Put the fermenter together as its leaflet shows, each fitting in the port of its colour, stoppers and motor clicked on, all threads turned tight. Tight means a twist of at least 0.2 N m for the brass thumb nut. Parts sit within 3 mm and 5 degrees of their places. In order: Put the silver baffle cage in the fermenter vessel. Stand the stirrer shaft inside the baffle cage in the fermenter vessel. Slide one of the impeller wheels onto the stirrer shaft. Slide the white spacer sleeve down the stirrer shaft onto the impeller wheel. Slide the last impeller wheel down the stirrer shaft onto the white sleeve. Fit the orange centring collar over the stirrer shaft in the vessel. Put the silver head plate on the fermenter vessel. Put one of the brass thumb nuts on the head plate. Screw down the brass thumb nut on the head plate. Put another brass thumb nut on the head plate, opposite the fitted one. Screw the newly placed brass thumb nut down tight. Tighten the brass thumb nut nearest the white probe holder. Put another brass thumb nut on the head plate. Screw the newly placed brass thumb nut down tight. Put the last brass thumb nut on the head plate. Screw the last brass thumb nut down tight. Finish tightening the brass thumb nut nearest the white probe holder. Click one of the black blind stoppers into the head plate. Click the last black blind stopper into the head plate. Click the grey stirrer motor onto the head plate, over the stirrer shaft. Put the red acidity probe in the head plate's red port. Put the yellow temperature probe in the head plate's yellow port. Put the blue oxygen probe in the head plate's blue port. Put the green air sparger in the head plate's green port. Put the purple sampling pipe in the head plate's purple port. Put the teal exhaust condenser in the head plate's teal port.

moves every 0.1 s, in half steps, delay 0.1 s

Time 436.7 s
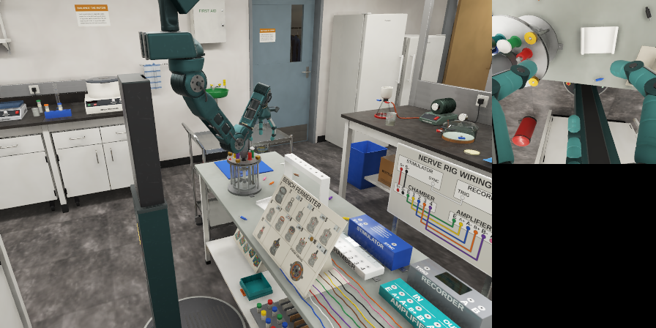C522 R518629655500600500501500400099t500442653i550529653m450529652e485619606

Rt500485500i514508500m486508500
Rt500486500i515509499m485509500
Rt500486501i514508500m486508500
hold
Rt500492499i505503500
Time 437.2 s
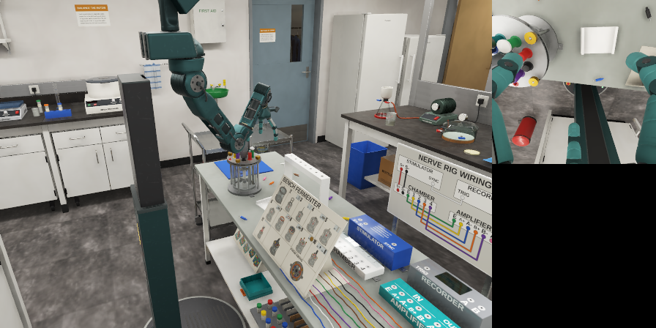C522 R518629655500600500501500400146t500420653i571541653m429541653e485619606

Rt500497499
hold
hold
hold
hold
